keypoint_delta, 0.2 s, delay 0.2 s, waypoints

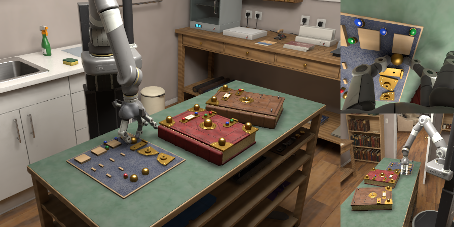R -162 724 1329, 0 100 0, 59 0 80, 30, tips 0 -28 176, 30 123 158, 0 26 177, -30 123 158. Base. Camera 1616, 0 42 91, 100 0 0

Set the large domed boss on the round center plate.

R501500500508500513488500487t500516494i500492506m500478491r500492506
